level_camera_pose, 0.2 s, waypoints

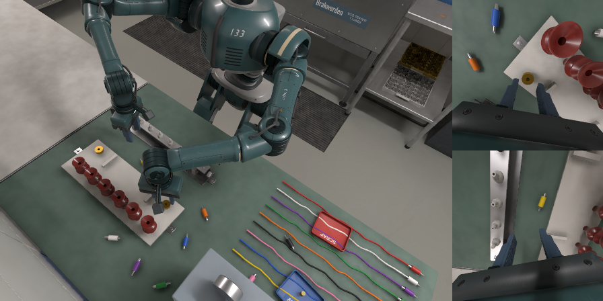R -243 730 559, -1 100 -1, -25 -1 -97, 46. L -117 774 346, 0 100 1, -99 0 14, 36. Base. Camera 834, 7 82 57, 100 -9 0
R439683390499600499475499403046 L471693336500600501401500514036 B500500500

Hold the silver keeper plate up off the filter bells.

R459683393500600500447500415046 L471694337500600500401500514036
